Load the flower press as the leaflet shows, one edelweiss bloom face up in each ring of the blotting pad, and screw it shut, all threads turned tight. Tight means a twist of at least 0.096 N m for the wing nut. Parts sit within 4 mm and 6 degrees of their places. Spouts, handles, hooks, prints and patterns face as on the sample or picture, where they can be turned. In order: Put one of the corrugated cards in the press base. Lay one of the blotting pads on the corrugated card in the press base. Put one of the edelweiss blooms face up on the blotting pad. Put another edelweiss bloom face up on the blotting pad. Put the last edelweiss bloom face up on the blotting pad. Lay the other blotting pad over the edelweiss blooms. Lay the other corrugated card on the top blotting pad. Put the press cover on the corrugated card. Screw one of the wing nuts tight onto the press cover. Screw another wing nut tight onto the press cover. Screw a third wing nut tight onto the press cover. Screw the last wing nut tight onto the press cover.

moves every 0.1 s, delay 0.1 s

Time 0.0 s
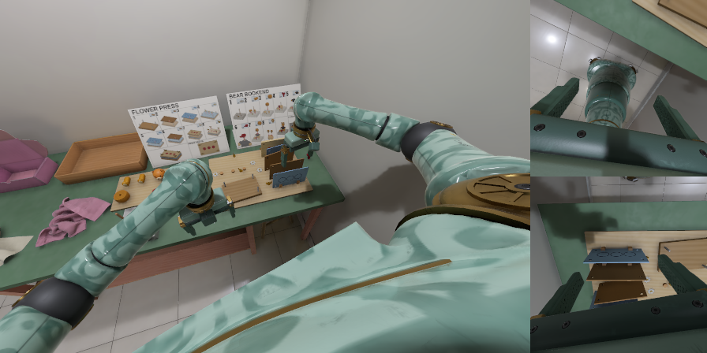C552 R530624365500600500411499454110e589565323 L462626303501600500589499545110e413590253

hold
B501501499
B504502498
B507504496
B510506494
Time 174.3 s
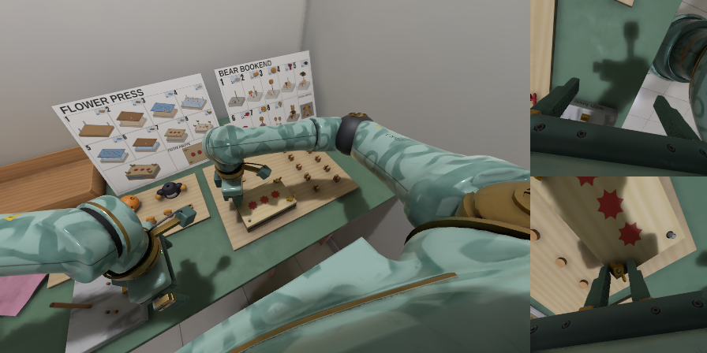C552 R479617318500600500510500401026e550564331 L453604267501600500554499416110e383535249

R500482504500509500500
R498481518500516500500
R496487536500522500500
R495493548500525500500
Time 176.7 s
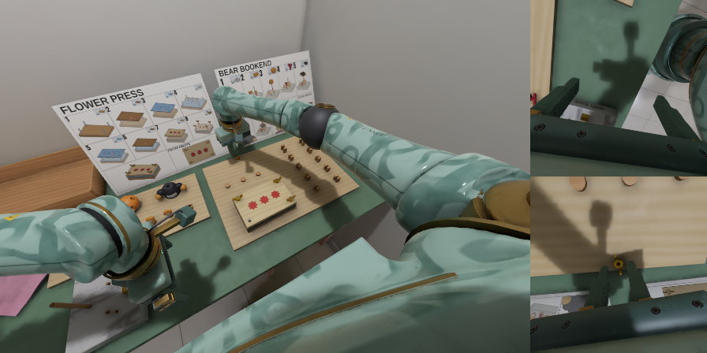C552 R472624372500600500420500440026e530559328 L453604267501600500554499416110e383535249

R500509500
R500506500
R500503499
hold
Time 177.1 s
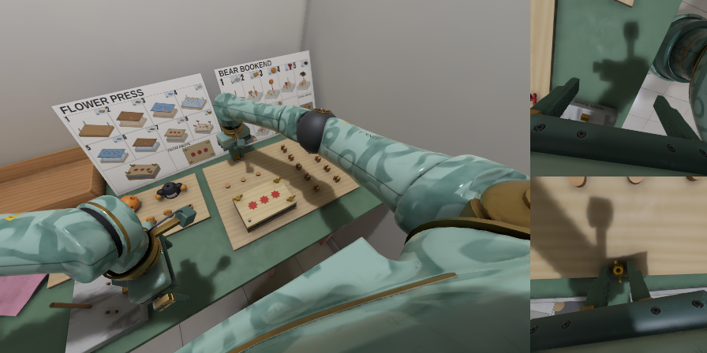C552 R472628372500600500421500439026e529560328 L453604267501600500554499416110e383535249

R501500500500500500474
hold
hold
hold
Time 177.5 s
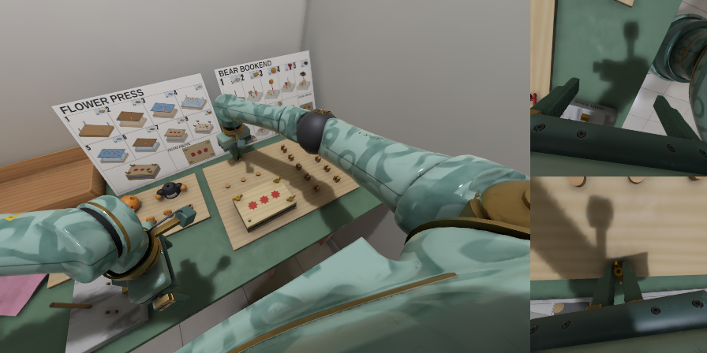C552 R472628372500600500421500439012e528560328 L453604267501600500554499416110e383535249

R500497499500499500500
R500488499500495500500
R500477499500490500500
R501465494500483500500
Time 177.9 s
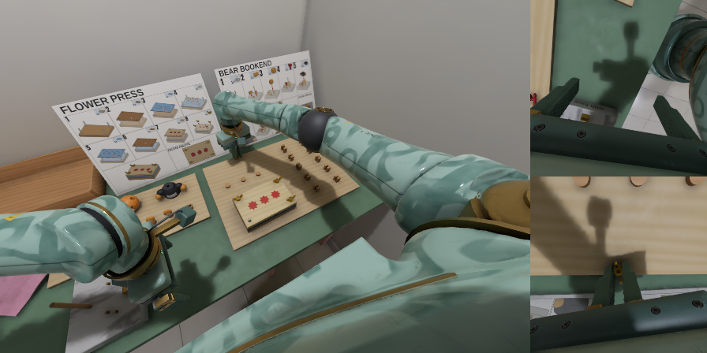C552 R472623372500600500426500433012e530559329 L453604267501600500554499416110e383535249

R503459486500477500500
R506467472500475500500
R510481458500475499500
R512491450499476499500
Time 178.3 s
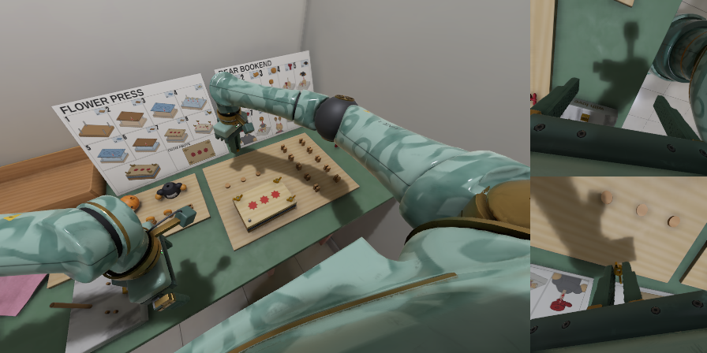C552 R474610360499600502455501411012e542555333 L453604267501600500554499416110e383536249

R512496448498477499500
R511498447499477499500
R511498448499477499500
R511498447499477499500
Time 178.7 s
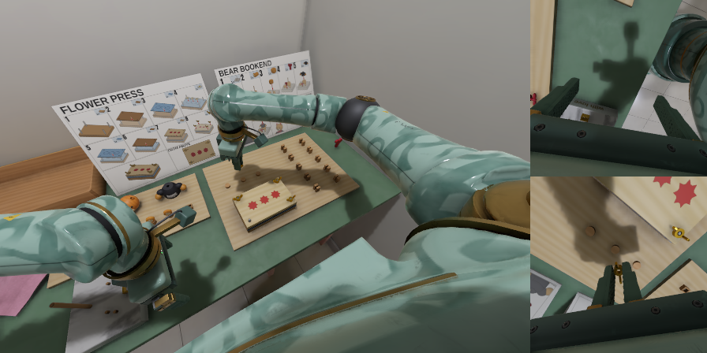C552 R479608338499600501488501401012e552556333 L453604267501600500554499416110e383536249

R511498447499478499500
R511498447499478499500
R511498448499477499500
R511498448499477499500e497505499
